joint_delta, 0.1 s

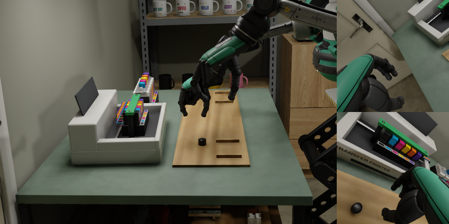R joints 83 11 -83 96 38 -98 91, 502 69 95, 0 -1 -100, 98 -19 0, 26, tips 15 18 124, 15 75 125, 6 44 74, -10 41 65, -21 39 60. L joints 106 102 -79 119 86 -72 18, 430 429 247, 0 0 -100, -100 0 0, 43, tips 15 -18 125, 24 -76 125, 6 -76 125, -10 -40 66, -21 -39 59. Torso joints 225. Base. Camera 433 1466 528, 10 -95 -29, -99 -9 -4

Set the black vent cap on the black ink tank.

R484438482463483490539501t500500500i500501500m500500500r500500500l500500500 L501500501500501498501499t500500500i499500500m500499500r500500500l500500500 T499 B500500500
